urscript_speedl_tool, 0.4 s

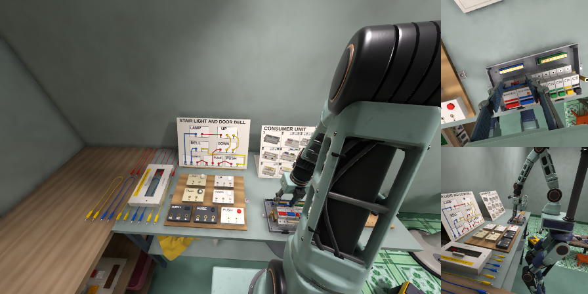R 288 619 340, 0 100 3, 100 0 -5, 57. Base. Camera 696, 0 65 76, 100 0 0

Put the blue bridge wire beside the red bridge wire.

speedl(in_tool([-0.001, 0.000, 0.009, 0.00, 0.01, 0.01]), a=5)
rq_move(170)
set_base([0.000, 0.000, 0.000])
